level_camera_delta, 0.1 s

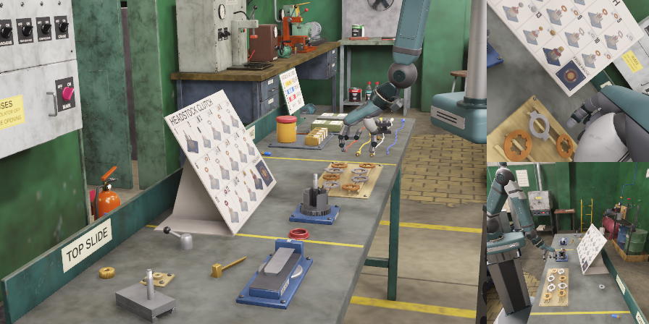R 306 421 1755, 3 99 13, -96 0 28, 41, tips 15 9 124, 15 85 125, 7 44 74. Base. Camera 543, -1 25 97, 100 2 0

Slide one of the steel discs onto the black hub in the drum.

R530501545510502497500t500500500i500500500m500499499 B500500500
